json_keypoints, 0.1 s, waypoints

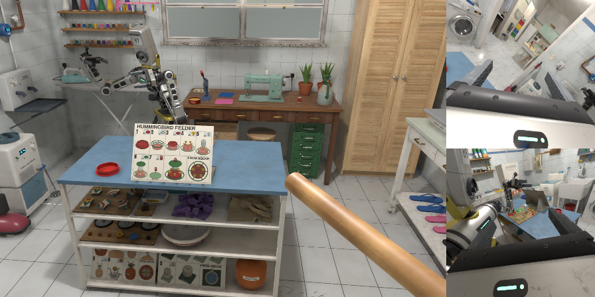R 367 -154 446, -22 97 -7, 97 23 6, 110. L 306 390 419, 97 -23 -7, -18 -88 43, 110. Base. Camera 951 2350 880, -50 -76 -42, -84 55 0
{"right": {"points": [393.9, -270.2, 454.2, 304.0, -168.3, 441.9, 430.3, -138.8, 450.0]}, "left": {"points": [190.0, 417.6, 427.2, 294.7, 332.3, 447.0, 318.2, 447.1, 390.7]}, "base": [0.0, 0.0, 0.000]}

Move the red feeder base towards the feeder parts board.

{"left": {"points": [196.9, 419.1, 422.2, 301.6, 333.7, 442.0, 325.1, 448.5, 385.7]}, "base": [0.0, 0.0, 0.001]}
